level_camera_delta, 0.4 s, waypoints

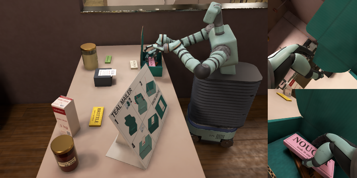R 138 791 1453, 4 95 -31, -99 -1 -14, 45, tips 13 10 105, 17 68 105, 3 68 104. L 100 637 1284, -66 75 3, 74 66 -14, 54, tips 12 -6 105, 18 -72 105, 3 -73 106. Base. Camera 851, -1 59 80, 100 1 0

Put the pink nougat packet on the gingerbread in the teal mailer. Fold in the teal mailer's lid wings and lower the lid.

R499526498500500500485t502513498i500488498m500499500 L467485463529500521501t500500500i500499500m500501500 B500500500
